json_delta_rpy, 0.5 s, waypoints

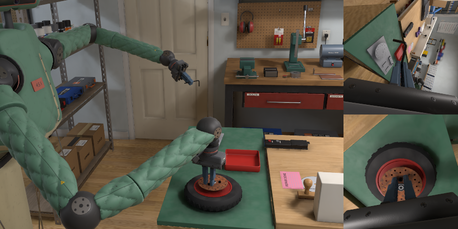R 808 -172 82, 0 1 -100, -91 42 0, 15. L 716 531 252, 63 -60 -48, 28 -40 87, 4. Base. Camera 798 -1341 809, -9 93 -37, 100 9 -4

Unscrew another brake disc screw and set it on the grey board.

{"right": {"position": {"x": -0.5, "y": 0.0, "z": 0.3}, "rotation": {"roll": -0.5, "pitch": -0.2, "yaw": -0.9}, "grip": 0.00}, "left": {"position": {"x": 0.5, "y": 0.2, "z": 0.0}, "grip": 0.00}, "base": {"forward": 0.1, "left": 0.0, "turn_left": 0.0}}
